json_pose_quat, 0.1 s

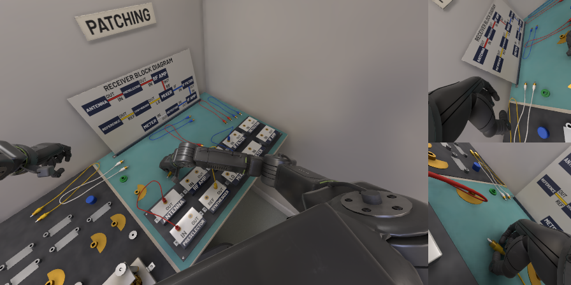R 487 28 850, 0 0 -100, 71 71 0, 9, tips 15 24 91, 15 55 92, 5 37 62, -8 34 56, -18 33 50. L 499 292 1054, 5 17 -98, -97 26 0, 12, tips 14 -22 90, 14 -57 91, 5 -36 63, -8 -33 56, -18 -32 50. Base. Head -22 51. Camera 124 -26 1453, 58 -23 -78, -37 -93 0
{"right": {"position": [0.487, 0.028, 0.850], "rotation": [0.002, -0.382, -0.924, -0.002], "gripper": 0.009, "thumb": [0.015, 0.024, 0.091], "index": [0.015, 0.055, 0.092], "middle": [0.005, 0.037, 0.062], "ring": [-0.008, 0.034, 0.056], "little": [-0.018, 0.033, 0.050]}, "left": {"position": [0.499, 0.292, 1.054], "rotation": [0.069, -0.605, 0.791, 0.053], "gripper": 0.012, "thumb": [0.014, -0.022, 0.090], "index": [0.014, -0.057, 0.091], "middle": [0.005, -0.036, 0.063], "ring": [-0.008, -0.033, 0.056], "little": [-0.018, -0.032, 0.050]}, "base": [0.000, 0.000, 0.000], "head": [-0.377, 0.891]}

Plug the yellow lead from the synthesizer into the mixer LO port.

{"right": {"gripper": 0.004, "thumb": [0.015, 0.027, 0.091], "index": [0.015, 0.050, 0.092], "middle": [0.006, 0.037, 0.063]}, "left": {"thumb": [0.014, -0.021, 0.090], "middle": [0.005, -0.037, 0.063], "ring": [-0.008, -0.034, 0.055], "little": [-0.017, -0.032, 0.050]}}
